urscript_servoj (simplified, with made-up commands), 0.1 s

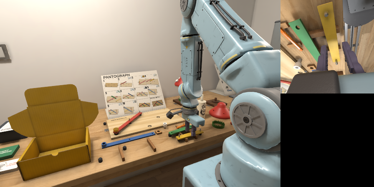R joints 99 40 -4 139 64 3 12, -11 -328 42, 0 0 -100, 0 100 0, 31. Torso joints 511. Base. Camera 377 144 403, -30 -91 -29, -94 33 -5
servoj([1.7273, 0.7037, -0.0663, 2.4206, 1.1228, 0.0544, 0.2144])
rq_move(146)
set_torso([0.511])
set_base([0.000, 0.000, 0.0000])

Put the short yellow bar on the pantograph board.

servoj([1.8033, 0.7297, 0.0210, 2.4200, 1.1432, -0.0178, 0.2112])
